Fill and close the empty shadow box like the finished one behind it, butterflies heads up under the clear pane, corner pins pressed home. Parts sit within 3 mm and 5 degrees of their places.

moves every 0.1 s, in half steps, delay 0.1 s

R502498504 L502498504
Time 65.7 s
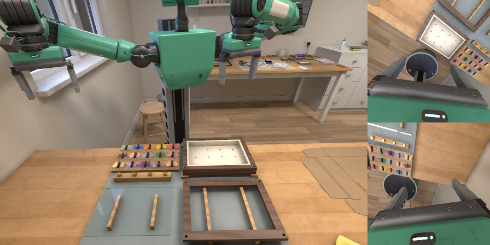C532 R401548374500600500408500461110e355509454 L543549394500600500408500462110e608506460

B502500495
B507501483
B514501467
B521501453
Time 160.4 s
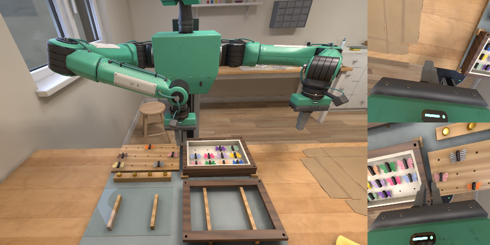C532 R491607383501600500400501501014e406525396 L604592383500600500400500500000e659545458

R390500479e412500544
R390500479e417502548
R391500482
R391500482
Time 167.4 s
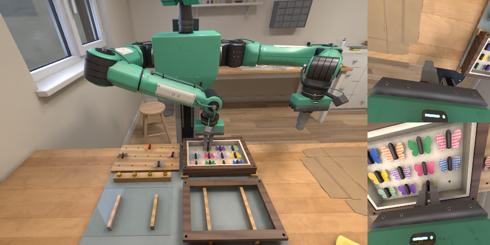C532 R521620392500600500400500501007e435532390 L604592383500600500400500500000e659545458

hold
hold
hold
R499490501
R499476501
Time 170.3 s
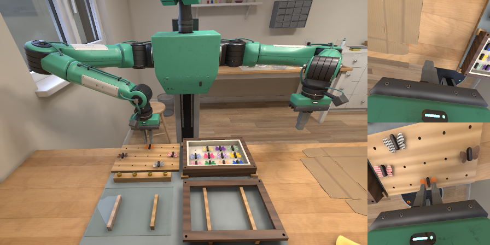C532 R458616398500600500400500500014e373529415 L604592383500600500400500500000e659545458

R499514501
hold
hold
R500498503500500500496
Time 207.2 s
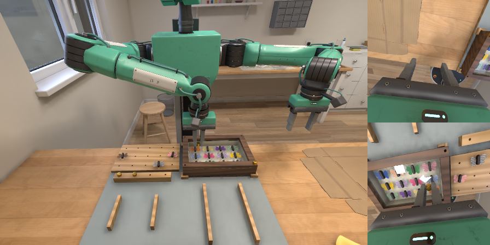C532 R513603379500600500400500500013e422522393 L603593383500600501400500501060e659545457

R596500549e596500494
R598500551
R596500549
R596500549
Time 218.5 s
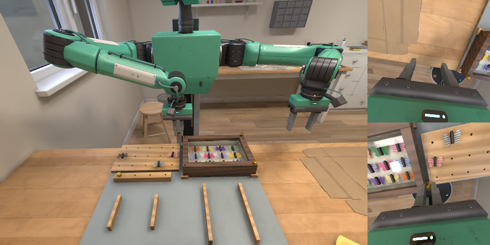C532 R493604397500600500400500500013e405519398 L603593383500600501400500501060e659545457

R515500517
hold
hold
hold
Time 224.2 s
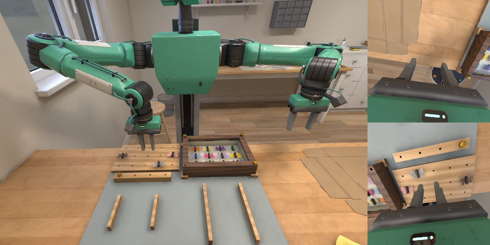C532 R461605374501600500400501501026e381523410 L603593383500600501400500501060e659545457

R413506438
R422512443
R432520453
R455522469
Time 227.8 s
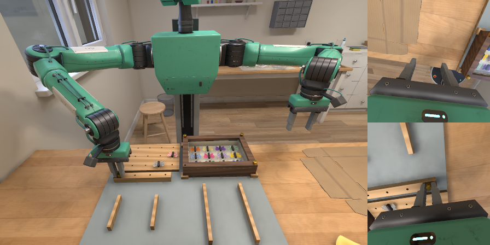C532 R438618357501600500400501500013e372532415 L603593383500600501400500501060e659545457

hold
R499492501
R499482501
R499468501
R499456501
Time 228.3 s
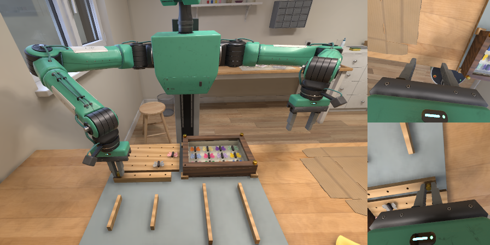C532 R438617357501600500400501500013e372531416 L603593383500600501400500501060e659545457

R507440501
R519436504e511468497
R551454504
R582478506
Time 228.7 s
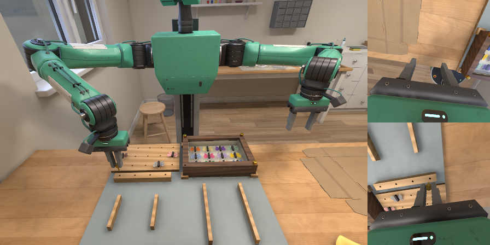C532 R440605357501600499400501500013e372526417 L603593383501600501400501501060e659545457

R599494506
R602500505e572494450
R599500508e574492454
R601500510e578498455
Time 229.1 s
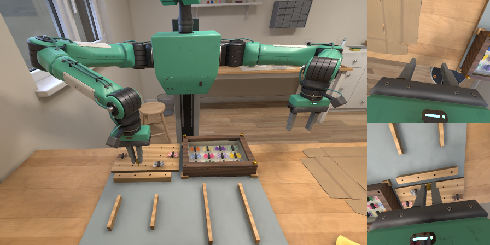C532 R460603358500600500400500500013e385524407 L603593383500600501400500501060e659545457

R599500508e577502459
R598502507e580504462
R592502507e578508467
R584500507e571506474
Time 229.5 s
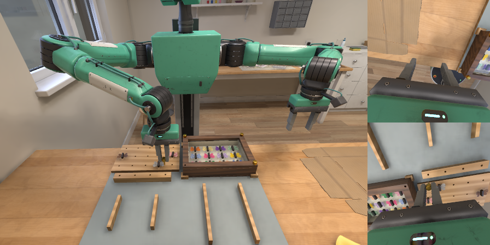C532 R482603359500600500400500500013e401523398 L603593383500600501400500501060e659545457

R561498505
R540498504
R516500504
R503500503
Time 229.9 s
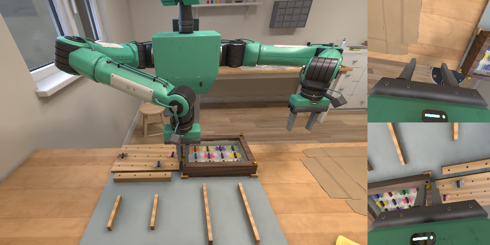C532 R497604360500600500400500500013e413524394 L603593383500600501400500501060e659545457

hold
hold
R497500503
R497504503
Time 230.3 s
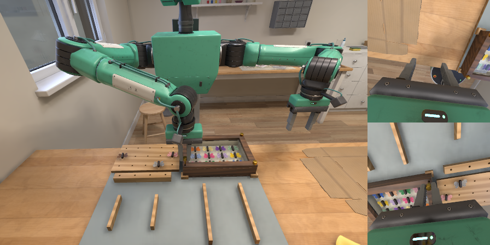C532 R497604360501600500400501500013e414524394 L603593383500600501400500501060e659545457

R497512503
R497518503
R497520503
R499520501
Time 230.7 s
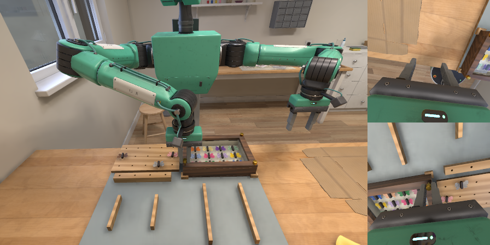C532 R497607360501600500400501500013e414526394 L603593383500600501400500501060e659545457

R499522501
R499522501
R499524501
R497526503
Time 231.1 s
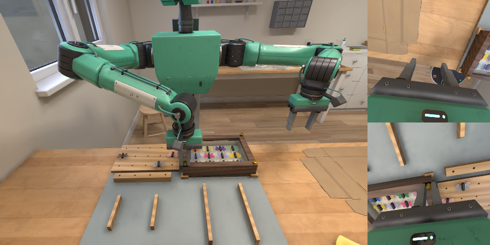C532 R497610360501600499400501500013e414527393 L603593383500600501400500501060e659545457

hold
R497516503
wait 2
R497504503e507498498
R499496501
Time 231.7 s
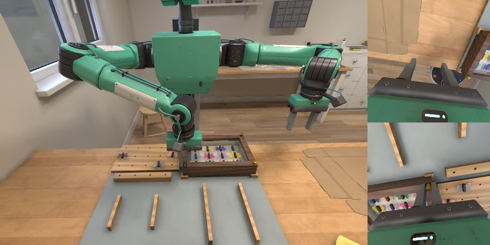C532 R497611360501600499400501500013e414528393 L603593383500600501400500501060e659545456

R499494501
hold
hold
hold
R497494503500502500513
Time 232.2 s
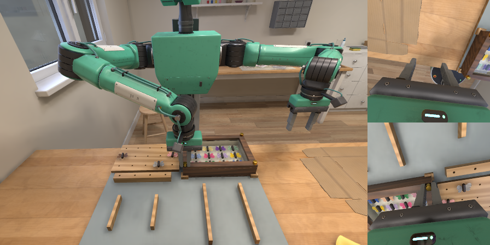C532 R497611360501600500400501500013e415528393 L603593383500600501400500501060e659545457

hold
R499480501
R497464503
R489458509
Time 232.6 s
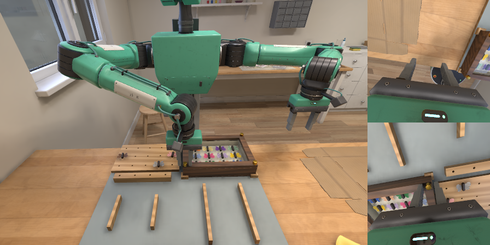C532 R497609360501600500400501501026e414527393 L603593383500600501400500501060e659545457

R475460518500500500534
R454464531e454474520
R436462544e437470529
R424460552e423472538
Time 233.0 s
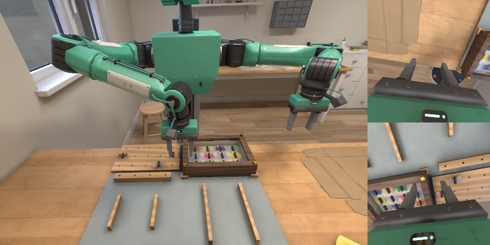C532 R494601363500600500400500501058e408521396 L603593383500600501400500501060e659545457

R421460555500500500500
R420460556
R421460555
R427462552
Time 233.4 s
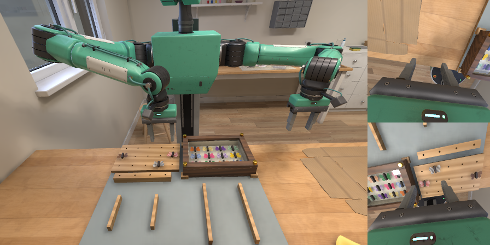C532 R476592375501600499400501501060e390516406 L603593383500600501400500501060e659545457

R436468544e443484548
R453476533e459488538
R469482521
R485492510
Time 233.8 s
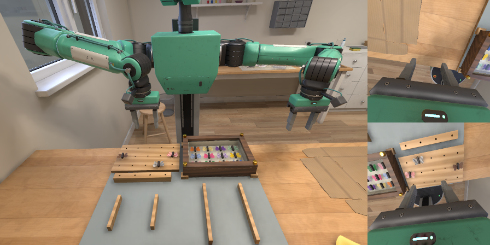C532 R463586384501600499400501501060e377513417 L603593383500600501400500501060e659545457

R495498506
hold
R499498501
R499498501
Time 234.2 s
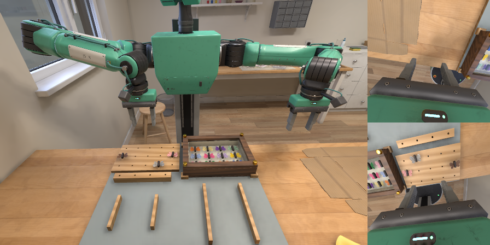C532 R461584386501600500400501501060e375513419 L603593383500600501400500501060e659545457

hold
hold
hold
hold
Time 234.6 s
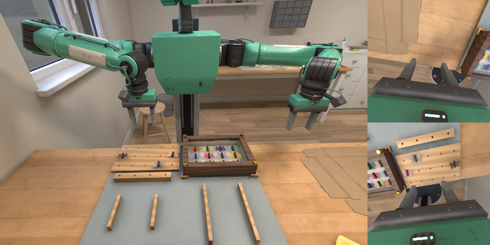C532 R461584386501600500400501501060e375513419 L603593383500600501400500501060e659545457

hold
hold
hold
hold
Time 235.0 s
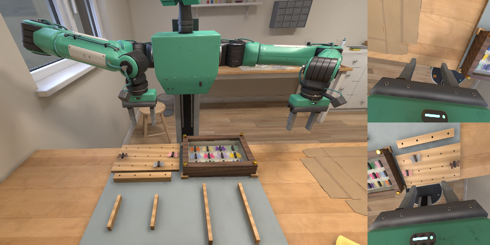C532 R461584386501600500400501501060e375513419 L603593383500600501400500501060e659545457

done
